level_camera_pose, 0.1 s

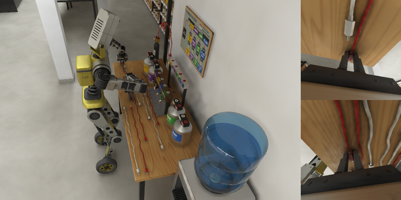R -121 1307 1460, 7 96 -28, 97 0 24, 17. L -255 1307 2032, -7 95 29, -97 0 -24, 16. Base. Camera 1321, 3 67 74, 100 -4 0
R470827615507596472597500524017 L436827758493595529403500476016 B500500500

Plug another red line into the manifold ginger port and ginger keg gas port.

R470827615507596472597500524000 L436827758493596529403500476000
